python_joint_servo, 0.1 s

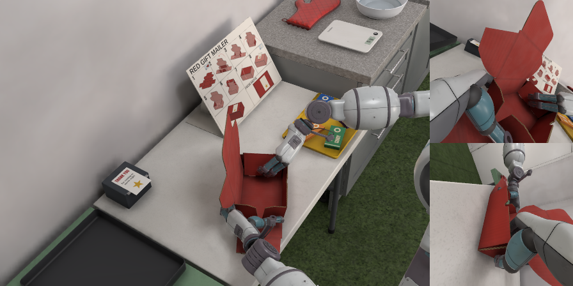R joints 33 38 -39 96 81 -41 -97, 659 -96 43, 60 23 -76, -19 97 14, 31, tips 22 34 152, 30 85 154, 6 87 154. L joints 14 35 -28 99 71 -19 30, 600 89 41, 12 -88 -46, -99 -14 0, 119, tips 22 33 140, 29 -133 151, 6 -136 150. Torso joints 539. Base. Camera 22 942 1338, 46 -55 -69, -81 -58 -8
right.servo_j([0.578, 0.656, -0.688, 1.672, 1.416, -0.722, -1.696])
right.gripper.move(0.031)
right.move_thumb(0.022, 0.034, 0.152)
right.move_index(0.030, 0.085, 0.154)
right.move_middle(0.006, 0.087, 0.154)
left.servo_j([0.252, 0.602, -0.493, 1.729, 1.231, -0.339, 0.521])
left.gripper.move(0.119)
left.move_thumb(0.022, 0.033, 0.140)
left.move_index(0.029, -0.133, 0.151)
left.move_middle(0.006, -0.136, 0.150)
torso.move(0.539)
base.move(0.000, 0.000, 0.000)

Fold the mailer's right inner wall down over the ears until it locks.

right.servo_j([0.545, 0.649, -0.655, 1.655, 1.513, -0.693, -1.801])
right.gripper.move(0.012)
right.move_thumb(0.025, 0.066, 0.141)
right.move_index(0.029, 0.064, 0.148)
right.move_middle(0.006, 0.074, 0.150)
left.servo_j([0.252, 0.602, -0.494, 1.728, 1.231, -0.339, 0.520])
left.move_index(0.029, -0.134, 0.151)
